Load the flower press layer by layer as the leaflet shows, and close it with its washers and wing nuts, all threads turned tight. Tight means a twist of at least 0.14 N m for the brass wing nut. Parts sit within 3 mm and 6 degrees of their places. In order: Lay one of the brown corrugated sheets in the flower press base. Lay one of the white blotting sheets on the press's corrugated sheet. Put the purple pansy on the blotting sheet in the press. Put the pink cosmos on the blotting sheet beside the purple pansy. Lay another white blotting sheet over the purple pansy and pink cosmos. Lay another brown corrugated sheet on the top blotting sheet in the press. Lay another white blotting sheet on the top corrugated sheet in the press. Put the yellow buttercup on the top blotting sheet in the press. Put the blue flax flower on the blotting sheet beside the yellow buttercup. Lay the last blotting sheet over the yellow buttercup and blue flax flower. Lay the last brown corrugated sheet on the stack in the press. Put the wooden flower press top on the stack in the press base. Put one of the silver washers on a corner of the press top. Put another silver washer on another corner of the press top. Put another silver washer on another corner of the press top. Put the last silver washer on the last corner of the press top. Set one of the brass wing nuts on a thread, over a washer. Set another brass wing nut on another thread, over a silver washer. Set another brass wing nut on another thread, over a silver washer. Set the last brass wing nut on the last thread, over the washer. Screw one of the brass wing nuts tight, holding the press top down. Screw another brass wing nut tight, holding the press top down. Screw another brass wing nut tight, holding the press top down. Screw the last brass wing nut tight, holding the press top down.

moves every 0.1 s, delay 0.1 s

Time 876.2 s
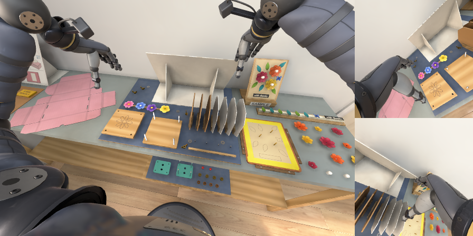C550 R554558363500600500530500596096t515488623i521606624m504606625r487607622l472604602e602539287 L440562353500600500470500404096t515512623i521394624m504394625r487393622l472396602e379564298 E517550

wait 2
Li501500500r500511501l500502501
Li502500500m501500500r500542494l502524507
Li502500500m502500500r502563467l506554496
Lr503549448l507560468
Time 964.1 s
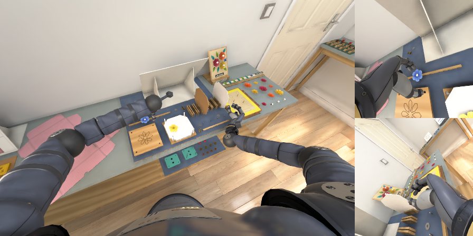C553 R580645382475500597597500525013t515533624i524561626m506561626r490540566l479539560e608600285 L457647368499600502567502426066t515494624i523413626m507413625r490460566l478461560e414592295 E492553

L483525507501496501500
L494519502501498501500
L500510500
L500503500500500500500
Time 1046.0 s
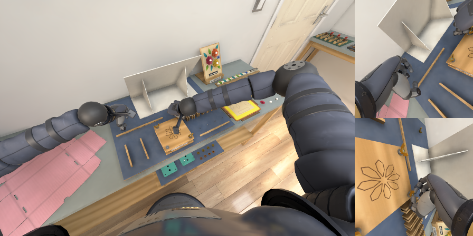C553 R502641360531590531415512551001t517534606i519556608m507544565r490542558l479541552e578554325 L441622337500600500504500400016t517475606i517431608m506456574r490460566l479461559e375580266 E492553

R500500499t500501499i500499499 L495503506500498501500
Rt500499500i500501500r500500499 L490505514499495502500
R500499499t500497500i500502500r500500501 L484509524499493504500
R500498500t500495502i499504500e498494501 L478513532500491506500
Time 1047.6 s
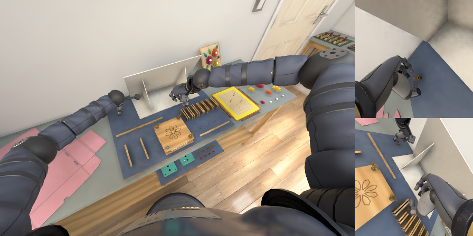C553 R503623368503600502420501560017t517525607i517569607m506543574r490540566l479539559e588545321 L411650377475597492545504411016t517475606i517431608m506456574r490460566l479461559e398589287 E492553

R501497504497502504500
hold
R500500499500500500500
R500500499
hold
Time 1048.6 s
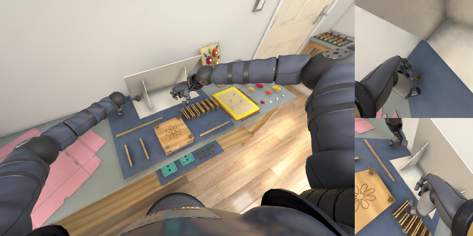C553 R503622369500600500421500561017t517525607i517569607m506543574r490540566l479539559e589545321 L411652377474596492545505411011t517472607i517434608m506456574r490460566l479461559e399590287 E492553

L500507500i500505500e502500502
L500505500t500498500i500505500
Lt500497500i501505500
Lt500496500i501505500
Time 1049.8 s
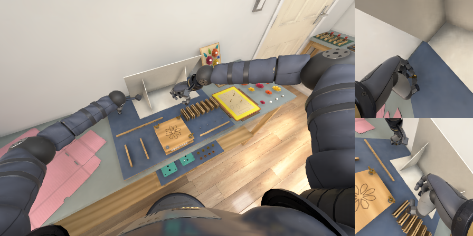C553 R503622369500600500421500561017t517525607i517569607m506543574r490540566l479539559e589545321 L413647375474596493544505410001t518466606i519443607m507456571r490460563l479461557e396589286 E492553

L549492460499510500500i501504498m500500497r500500497l500500498
L550493459499510500500t500496498i501505497m500500497l500500498
L550493459499510500500i501506497m500500497r500500497l500499498
L550493459499510500500t501495497m500500497l500499498
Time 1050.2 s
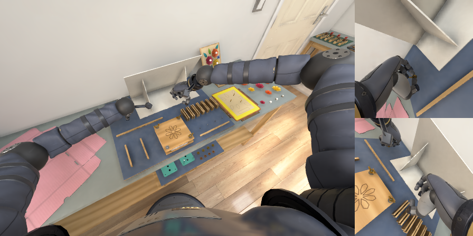C553 R503622369500600500421500561017t517525607i517569607m506543574r490540566l479539559e589545321 L432642360474596497531506405001t518466606i519443607m507456567r491460560l479461554e393590283 E492553

L550493459500510500500i501507497m500500497r499499498l500499498e510508503
L550493459500510500500t501493497i502508496m500499498e514508506
L550493460499510500500l500499499e518510507
L550493460499510500500t500493497m500499499r500499499l500499499e523512509
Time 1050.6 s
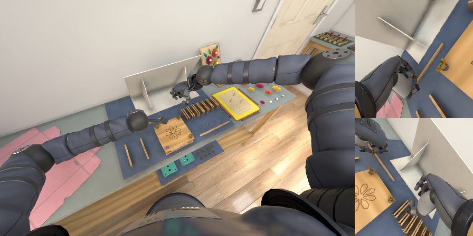C553 R503622369500600500421500561017t517525607i517569607m506543574r490540566l479539559e589545321 L454639342473596501517506402001t518466606i519443608m507456563r490459557l478459552e397594283 E492553

L550492459499510500500e527512510
L549492460499509500500e531512511
L545493464500509500500i500508496r500498499
L538496468500508500500t501494497i500507497
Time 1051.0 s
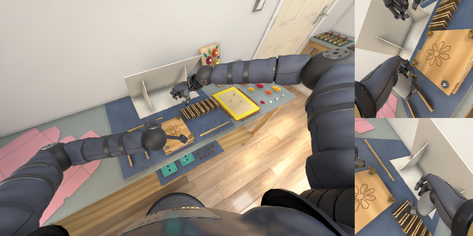C553 R503622369500600500421500561017t517525607i517569607m506543574r490540566l479539559e589545321 L475636325474596504503505400001t517466606i520443608m507455563r490458556l478458551e408599287 E492553

L524504479499505500500t501495498i500506497
L512511490t501498499i501504498
L504509497m500500501r500501501l500500501
Lm500500502
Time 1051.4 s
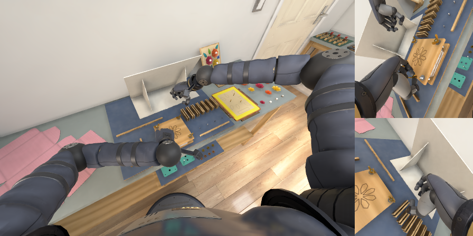C553 R503622369500600500421500561017t517525607i517569607m506543574r490540566l479539559e589545321 L486637316474596506495505400002t518466606i518443608m507455563r490457556l478458551e417603288 E492553

Lr500501502
hold
hold
hold
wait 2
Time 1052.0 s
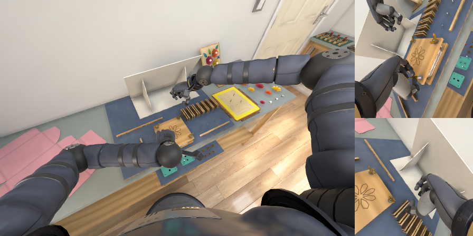C553 R503622369500600500421500561017t517525607i517569607m506543574r490540566l479539559e589545321 L487638316474596506495505400002t518466606i519443608m507455564r490458558l478458552e418604288 E492553

hold
L499504502
L498508503
L498509502
L499507500
L500507500
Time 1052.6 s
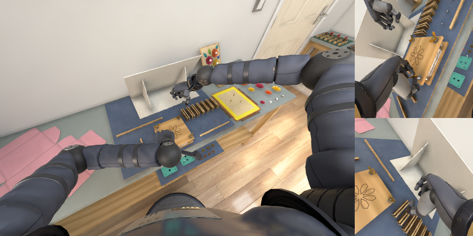C553 R503622369500600500421500561017t517525607i517569607m506543574r490540566l479539559e589545321 L486640316474596506495505400002t518466606i519443608m507455564r490458558l478458552e417604287 E492553

L500507500t500496498m500501500
L500505499500501500500i501505498r500499499
Lt501495498i501506497m500500499
L500503500500500500500t501495498i501507497l501500499
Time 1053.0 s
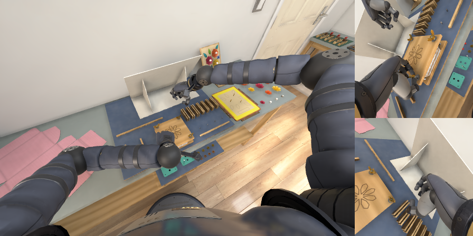C553 R503622369500600500421500561017t517525607i517569607m506543574r490540566l479539559e589545321 L486642317474596506494505400001t517465605i519443608m507456564r490458558l478458552e416605287 E492553

L500502500t501494498i501508496m500499499r499500499
R501500499500499500500
R504503493500496500500 Lm500500499
R509507484500492500500
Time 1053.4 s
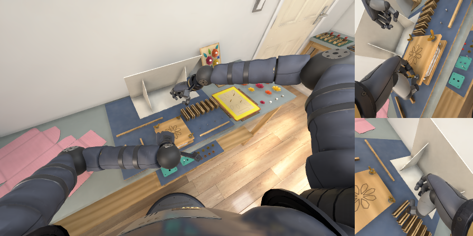C553 R503622369500600500420500560017t517525607i517569607m506543574r490540566l479539559e589545321 L486642317474596506494505400001t517465605i519444608m507455563r490457556l478458551e416605287 E492553

R517512473500486500500
R523515464500481500500
R524516461500480500500
R522515463500481500500e525509484
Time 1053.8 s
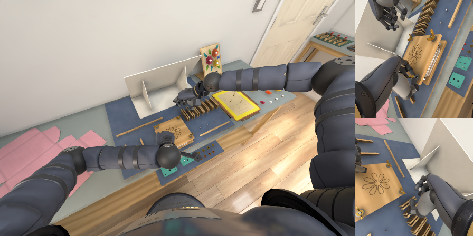C553 R511627356500600500409500541017t517525607i517569607m506543574r490540566l479539559e601549315 L486642317474596506494505400001t517465606i519444608m507455563r490457556l478458551e416605287 E492553

R517512472499485500500e517505488
R511508481499489500500e510506492
R505504491
hold
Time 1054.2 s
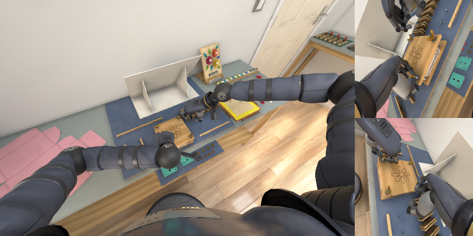C553 R517632345500600500402500522017t517525607i517569607m506543574r490540566l479539559e607552311 L486642317474596506494505400001t517465606i519444608m507455563r490457556l478458551e416605287 E492553

hold
hold
L500498500
L500494500e500496504
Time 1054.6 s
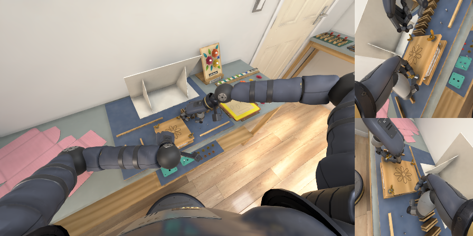C553 R517632345500600500402500522017t517525607i517569607m506543574r490540566l479539559e607552311 L486642316474596506494505400001t517465606i519444608m507455563r490457556l478458551e416605287 E492553

L500492500t502495498i501507497e500495505
L500491500t502497499i501504498
Lt501498499m500500501
Lr500500501l500500501
